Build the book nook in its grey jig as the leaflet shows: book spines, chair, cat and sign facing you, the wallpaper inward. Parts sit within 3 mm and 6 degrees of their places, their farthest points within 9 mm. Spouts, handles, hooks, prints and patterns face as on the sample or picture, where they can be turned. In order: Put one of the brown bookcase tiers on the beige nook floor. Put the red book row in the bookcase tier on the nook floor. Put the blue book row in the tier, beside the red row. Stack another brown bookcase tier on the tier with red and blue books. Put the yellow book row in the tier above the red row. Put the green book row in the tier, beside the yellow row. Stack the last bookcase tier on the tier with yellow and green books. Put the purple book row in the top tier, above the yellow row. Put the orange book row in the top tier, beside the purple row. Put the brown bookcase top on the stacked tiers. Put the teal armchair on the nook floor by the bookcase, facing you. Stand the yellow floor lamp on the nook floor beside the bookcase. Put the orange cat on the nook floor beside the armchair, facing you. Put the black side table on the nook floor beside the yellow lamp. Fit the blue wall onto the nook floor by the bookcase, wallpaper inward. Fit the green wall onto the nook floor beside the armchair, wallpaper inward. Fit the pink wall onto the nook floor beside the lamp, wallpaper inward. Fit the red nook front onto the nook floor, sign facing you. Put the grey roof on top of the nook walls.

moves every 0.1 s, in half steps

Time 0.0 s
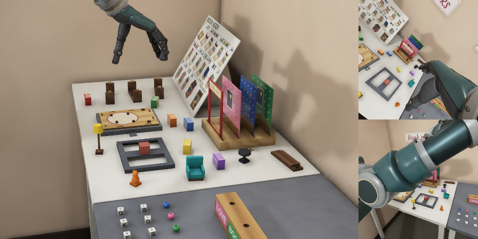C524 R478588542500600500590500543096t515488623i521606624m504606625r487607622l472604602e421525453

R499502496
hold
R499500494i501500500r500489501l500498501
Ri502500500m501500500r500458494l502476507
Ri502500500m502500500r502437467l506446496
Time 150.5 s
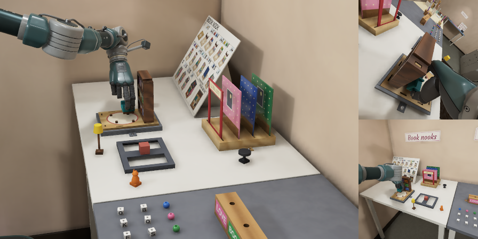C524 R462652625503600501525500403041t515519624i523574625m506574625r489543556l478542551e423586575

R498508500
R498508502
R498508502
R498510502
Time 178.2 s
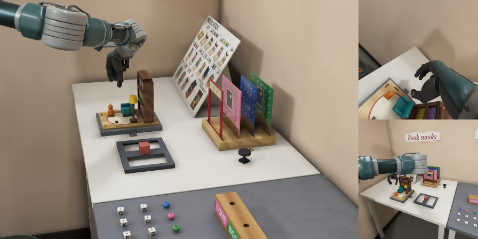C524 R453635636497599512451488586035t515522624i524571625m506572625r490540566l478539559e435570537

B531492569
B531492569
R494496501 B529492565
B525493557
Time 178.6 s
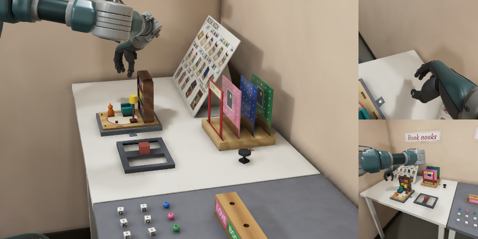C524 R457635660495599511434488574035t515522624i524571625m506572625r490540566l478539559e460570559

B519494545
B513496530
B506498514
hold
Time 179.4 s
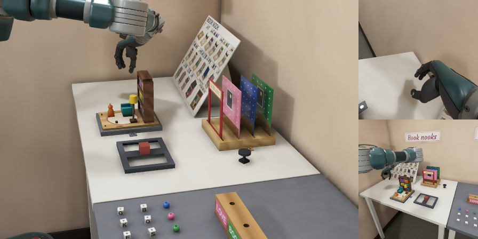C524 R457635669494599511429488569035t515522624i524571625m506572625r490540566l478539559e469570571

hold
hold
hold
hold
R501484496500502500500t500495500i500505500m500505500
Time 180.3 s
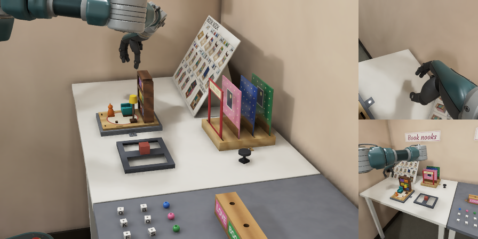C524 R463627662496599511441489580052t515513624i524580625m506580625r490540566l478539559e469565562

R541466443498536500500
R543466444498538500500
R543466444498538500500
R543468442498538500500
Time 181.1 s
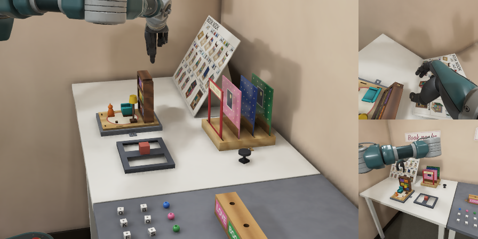C524 R483613636502600509495491599052t515513624i524580625m506580625r490540566l478539559e460554533

R544474440496538499500
R546476438498538500500
R546480438498538500500
R546484438498538500500
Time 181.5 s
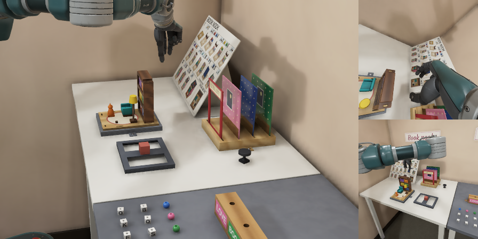C524 R494609622504600507523492597052t515513624i524580625m506580625r490540566l478539559e453553523

R546486438498536502500
R546492438498536502500
R547496437498538500500
R545500436498538500500
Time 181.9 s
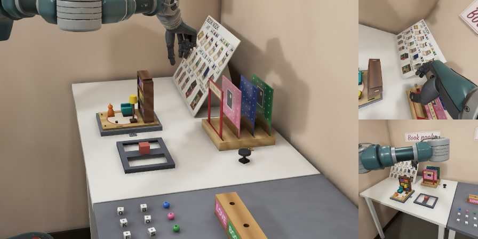C524 R505608608505600505550493586052t515513624i524580625m506580625r490540566l478539559e448554516

R545504436498538500500
R545506436498538502500
R547506437498538502500
R546506438498538500500
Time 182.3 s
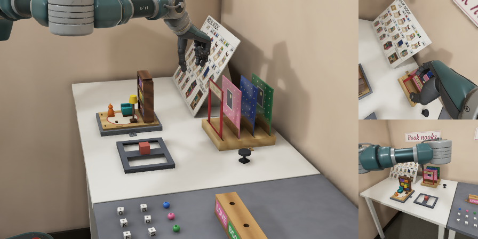C524 R516609594504600502572495569052t515513624i524580625m506580625r490540566l478539559e444555512

R545506436498538500500
R545510436500538502500e493498496
R546514438500538502500e500496502
R548520441498538500500e503496505
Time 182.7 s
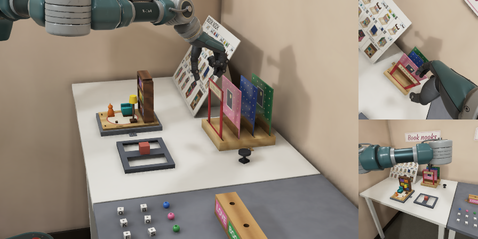C524 R526612580503600501589496545052t515513624i524580625m506580625r490540566l478539559e443555511

R545526442498538500500e510502508
R545532446500538500500
R542540450500538502500
R541546454498538502500
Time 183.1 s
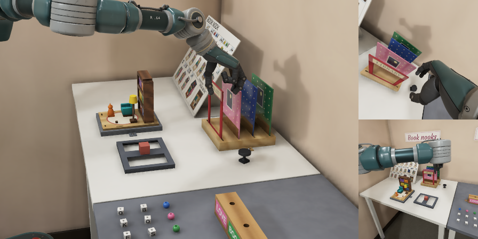C524 R535619569502600500598497521052t515513624i524580625m506580625r490540566l478539559e445555514

R540552458498538500500
R538558459500538500500
R535560463500538500500
R534560466500538500500
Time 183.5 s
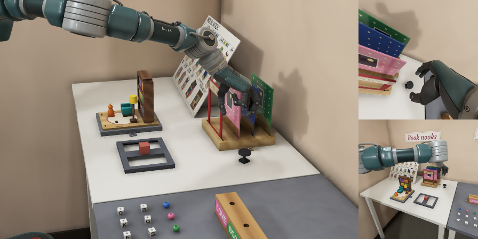C524 R544632560501600500600499493052t515513624i524580625m506580625r490540566l478539559e451557520

R533562470500538500500e540516552
R530560474500536500500e537516555
R525554479500532500500
R516542485500522500500
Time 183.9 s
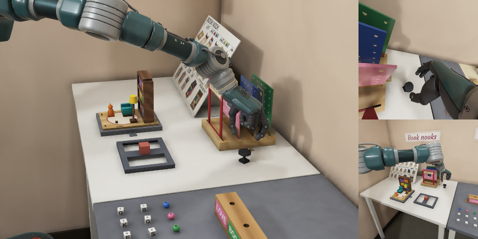C524 R552646554500600500594500465052t515513624i524580625m506580625r490540566l478539559e458561531

R506528491500512500500
R499512496498506498500
hold
hold
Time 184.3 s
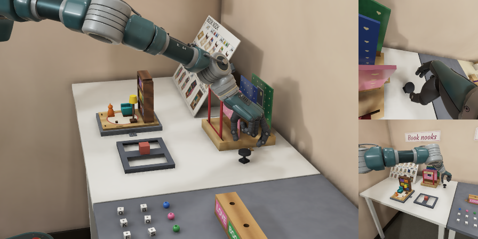C524 R553649553501600500592499461052t515513624i524580625m506580625r490540566l478539559e460563533

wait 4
R495496503
hold
hold
hold
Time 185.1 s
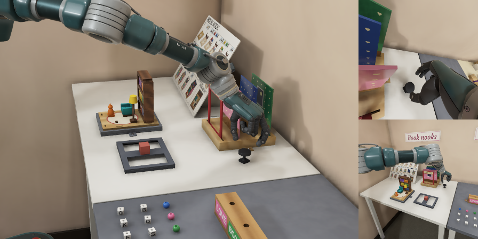C524 R553649553501600500592499461052t515513624i524580625m506580625r490540566l478539559e460563533

R493510503
R489522506
R489530506500500502500
R491534504
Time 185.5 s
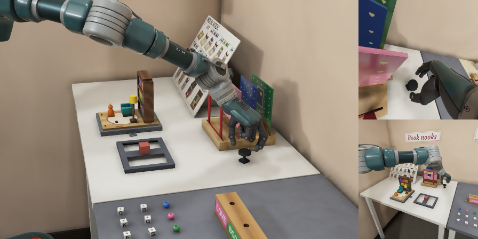C524 R552653554500600500592500461052t515513624i524580625m506580625r490540566l478539559e460565534

R493530503
R495520503
R496508501
hold
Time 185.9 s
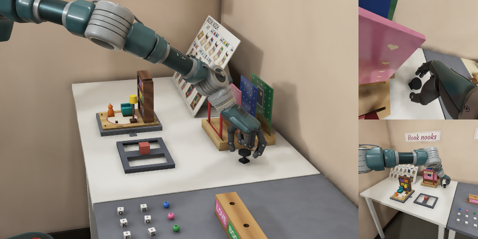C524 R551659554500600500592500461052t515513624i524580625m506580625r490540566l478539559e461568536

hold
Rt500503500i500497500m500497500
Rt500506500i500495500m500495500
Ri500495500m500495500
Rt500505500i500495500m500495500
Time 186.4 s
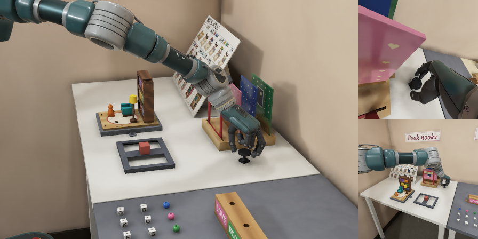C524 R551659554500600500592500461043t515518624i524575625m506576625r490540566l478539559e461568536

Rt500504500i500495500m500495500
Ri500495500m500495500
Rt500503500i500495500m500495500
Rt500504500i500495500m500495500
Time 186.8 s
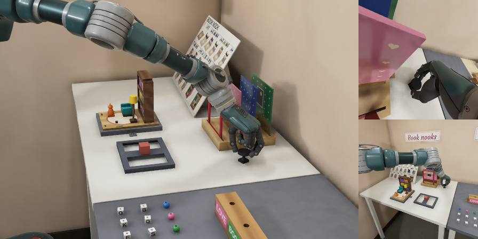C524 R551659554500600500592500461034t515521624i524570625m506570625r490540566l478539559e461568536

Ri500495500m500495500
Rt500499500i500495500m500498500
Rt500505499i499498499m500497499
Rt501516496i499494498m500494497r500500497l501500498
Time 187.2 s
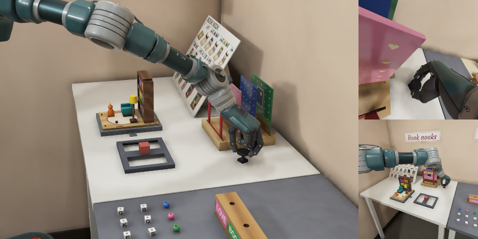C524 R551659554500600500592500461031t515521624i524566626m506567626r490540566l478539559e461568536

Rt502524494i499492497m500491496
Rt502518496i499493498m500493497r500500497l501501497
Rt502518496i499491498m500491497r500500497
Rr500500497l501501498
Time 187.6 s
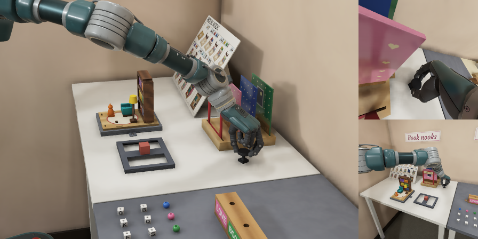C524 R551659554500600500592500461028t515524624i524566625m506567625r490540563l479540556e461568536

Rr500500497l500500498
hold
Rt501518495r500501497l500500498
R496496501
R491484502i498491497r500501497l500501498
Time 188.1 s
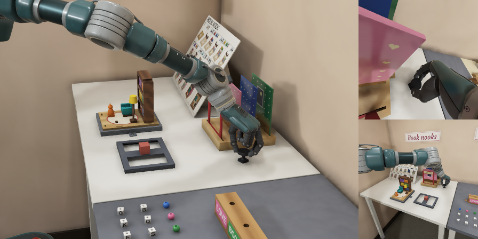C524 R551658554500600500592500461028t515524624i524566625m506567625r490541558l479540553e461568536

R483470504
R459470509
R436476519r500501499l500501499
R414480526500502500500t502520495i498490498m499490497e471478453
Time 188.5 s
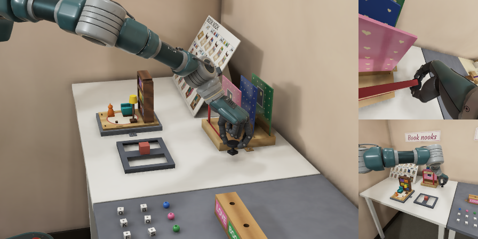C524 R544653556500600499592500461028t515524624i524566625m506567625r490541557l478541552e457564529

R399478531502506500500t502522494i498489497m499489496r499501499e469480452
R394480536502510502500t503525492i498487496m500487495r499501499e470486459
R393482538502514502500e474494468
R394486542500514502500e484498480
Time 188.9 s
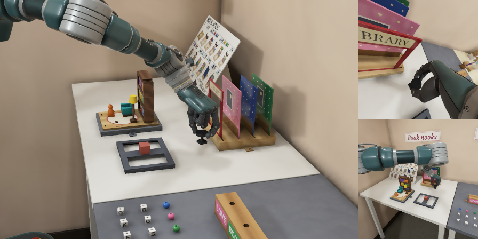C524 R522649564500600501589500455027t515524624i524566625m506567625r490542556l478542551e450560519

R394488544500514502500r500501500e492498490
R397490549500516500500
R399494551502516500500
R398496553502516502500
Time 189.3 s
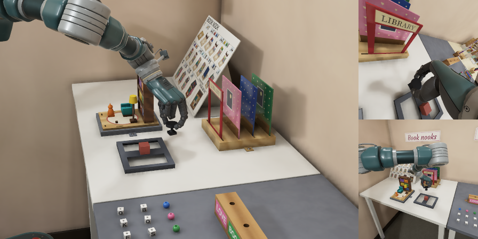C524 R500646574501600501584500445027t515524624i524566625m507567625r490543556l478542551e450561519

R398498553500516502500
R399498551500514502500
R399498551500514502500e532506542
R398498553500516502500e539510558
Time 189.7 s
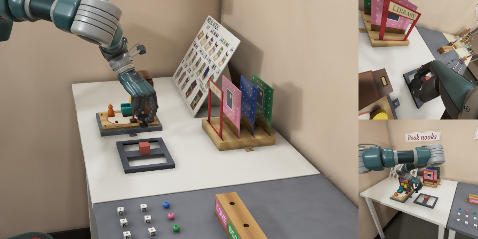C524 R479646585501600501577500436027t515524624i524566625m507567625r490543556l478542551e455563526

R403498561500514500500e541520573
R413502571500508502500e542526587
R428502576e538526596
R446502570e528524586
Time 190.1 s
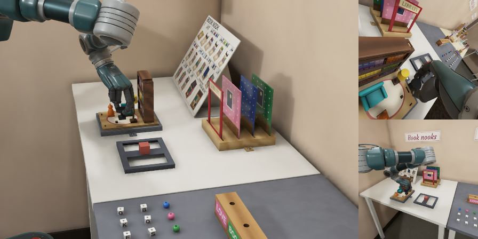C524 R459646601501600501573500431027t515524624i524566625m507567625r490543556l478542551e465568545

R463504555500500500500e518520567
R476510534
R488512516
R495508505
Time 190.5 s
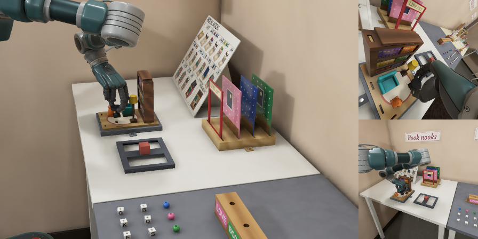C524 R455648608501600501572500431027t515524624i524566625m507567625r490543556l478542551e467571556

R498504502
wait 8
R498500500
hold
Rt501524492
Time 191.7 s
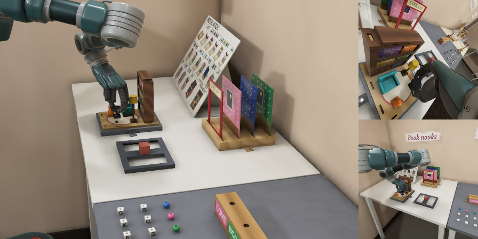C524 R455648608501600502573501431027t515524624i524566625m507567625r490543556l478542551e467572556

hold
hold
hold
hold
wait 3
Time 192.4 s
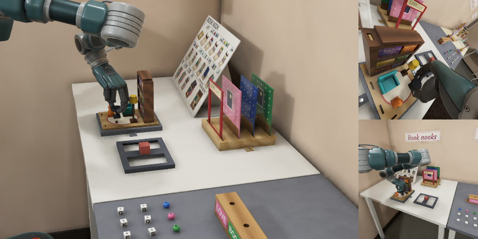C524 R455648608501600502573501431027t514524624i524566625m507567625r490543556l478542551e467572556

R498504502498502500500
R496510501498504500500t503525492i498488496
R496512501498504500500
R496510499
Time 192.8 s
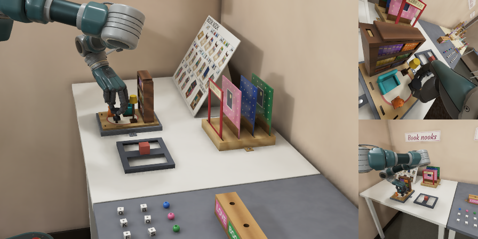C524 R455650608501600500571500430027t515524624i524566625m507567625r490543556l478542551e467573557

R496508499
R498508500
R498508502
R498508502
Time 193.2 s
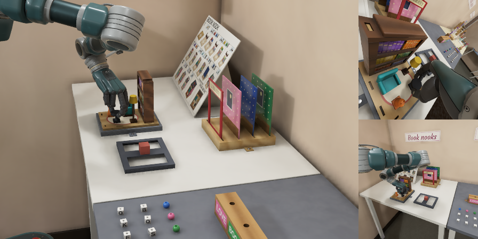C524 R455652608501600500571500430027t515524624i524566625m507567625r490543556l478542551e467574557

R498508502
R498508502
R498508502
hold
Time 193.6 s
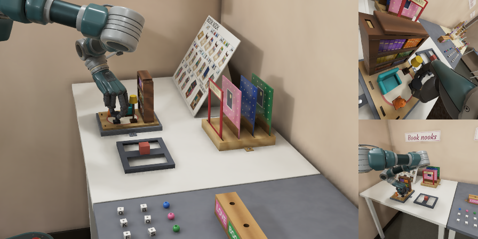C524 R455653608501600500571499429027t515524624i524566625m507567625r490543556l478542551e467575557

hold
R498500502t502519495i499491498m499491497
R498498502t501506499i500497499m500497499
Rt500499500i500501500m500501500
Rt500499500
Rt500498500i499502500m500501500
Rt500498500i500502500m500502500
Rt500495500i500507500m500506500r500499501l500499501
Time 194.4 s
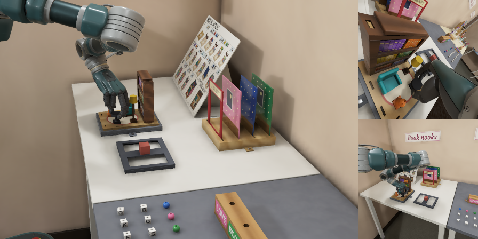C524 R455653608501600500571500430034t514521624i524569625m506570625r490543556l478542551e467575557

Rt500494500i500509500m500509500r500500503l500500503
Ri500507500m500507500r500499504l500499504
Rt501498500m500503500r500497505l501498506
Rr500498506
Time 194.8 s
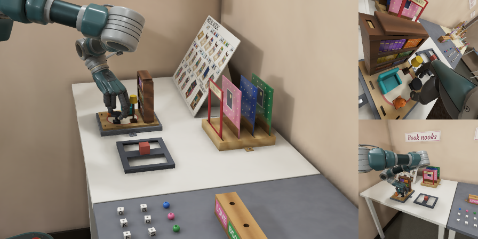C524 R455653608501600500571500430047t514516624i524577625m506578625r490541560l478540555e467575557

R498496500l501500502
R498482500r500501503l500500502
R500468498r500500502
R511460486e498472473
